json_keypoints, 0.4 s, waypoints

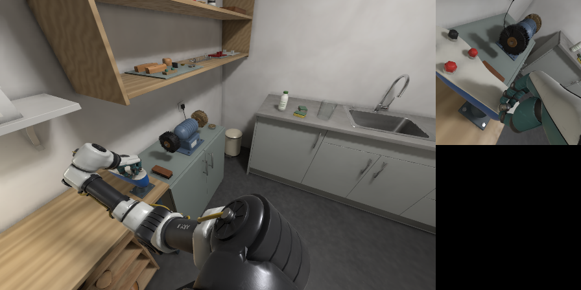R 558 -372 1024, 0 -1 -100, 10 -99 1, 11, tips 15 32 124, 24 58 126, 5 60 126, -10 43 56, -22 41 51. Base. Camera 30 -85 1535, 31 -74 -60, -92 -39 1
{"arm": {"points": [558.0, -371.1, 1144.1, 556.8, -356.7, 1024.0, 560.0, -388.0, 1024.3], "thumb": [15.4, 32.4, 124.1], "index": [24.4, 57.9, 125.6], "middle": [5.3, 59.7, 126.1], "ring": [-10.1, 43.3, 55.9], "little": [-21.8, 41.4, 51.4]}, "base": [0.0, 0.0, 0.000]}

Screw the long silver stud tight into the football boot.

{"arm": {"points": [557.0, -372.2, 1144.3, 541.9, -357.7, 1024.1, 572.9, -387.9, 1024.4], "thumb": [15.2, 28.7, 124.0], "index": [24.6, 67.0, 124.7], "middle": [5.8, 66.4, 125.0], "ring": [-10.1, 41.5, 60.7], "little": [-20.8, 38.8, 55.6]}, "base": [0.0, 0.1, 0.000]}
